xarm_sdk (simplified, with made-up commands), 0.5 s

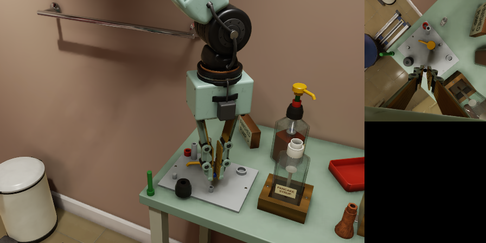R 654 609 71, 0 1 -100, 77 64 0, 12. Camera 872 -13 600, -37 77 -52, 90 43 0
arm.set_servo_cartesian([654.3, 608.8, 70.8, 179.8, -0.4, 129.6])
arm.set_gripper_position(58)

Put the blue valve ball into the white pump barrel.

arm.set_servo_cartesian([727.5, 627.5, 161.5, 180.2, 0.0, 121.3])
arm.set_gripper_position(42)
